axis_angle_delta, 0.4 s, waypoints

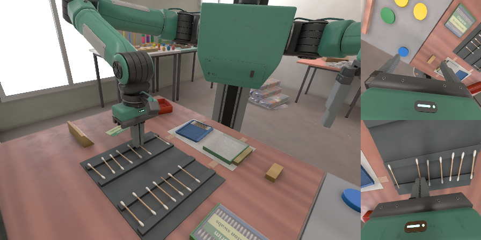R 565 -192 26, 0 0 -100, 92 -40 0, 3. L 598 258 212, 0 0 -100, 0 -100 0, 110. Camera 946 56 351, -83 -28 -49, -35 94 6

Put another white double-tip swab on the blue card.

right position: -4.5 2.6 2.4; rotation: -0.45 0.15 0.88 3.2; gripper: 0.6
left position: 0.0 0.0 0.0; rotation: 0.01 -1.00 0.00 0.1
